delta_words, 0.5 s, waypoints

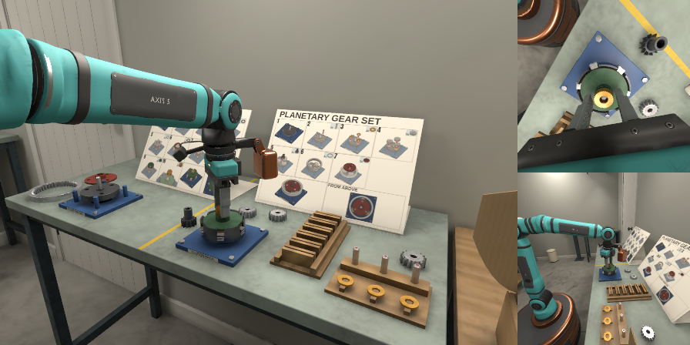R -87 318 680, 0 100 0, -38 0 92, 41. Camera 406, 0 32 95, 100 1 0

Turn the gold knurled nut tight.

R up 1 ccw 73
